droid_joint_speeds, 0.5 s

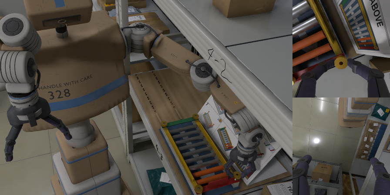R joints 150 10 -121 84 -85 59 60, 368 -179 453, 0 0 -100, 0 100 0, 126, tips 0 -74 146, 0 74 147. L joints 85 26 -120 28 -69 25 -24, 491 447 78, 0 0 -100, 53 85 0, 23, tips 0 19 145, 0 -20 146. Torso joints 552. Base. Camera 958 -198 1046, -68 37 -64, 48 88 0

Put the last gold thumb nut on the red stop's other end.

[0.00, 0.00, 0.00, 0.00, 0.00, 0.00, 0.00, 0.00, 0.000, 0.000, 0.000, 0.000, 0.000, 0.000, -0.05, -0.06, -0.09, -0.10, 0.06, 0.09, 0.01, 0.94, 0.000, 0.000, 0.000, 0.000, 0.000, 0.000, 0.000, 0.000, 0.000, 0.000]
